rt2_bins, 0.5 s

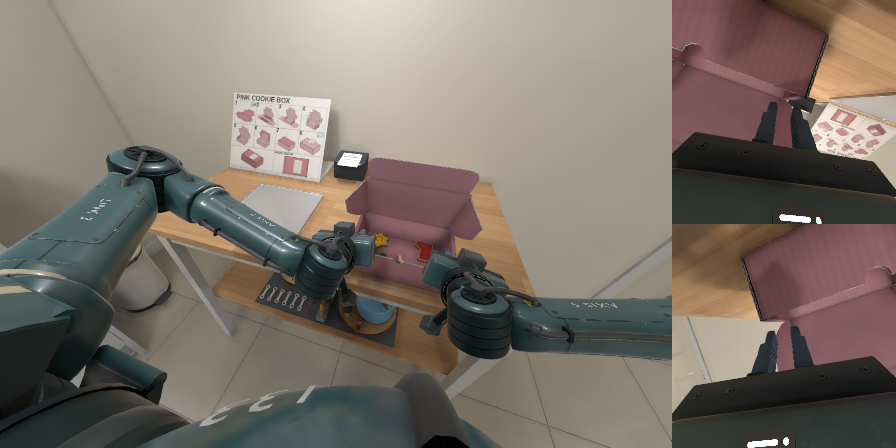R 472 -102 102, 90 -6 -42, 12 99 10, 20. L 478 103 100, 90 -3 -44, -2 99 -13, 20. Base. Head 19 40. Camera 111 27 444, 72 24 -64, 32 -95 0

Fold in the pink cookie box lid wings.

0 113 141 169 93 151 174 209 127 152 144 101 163 104 208 128 128 128 128 128
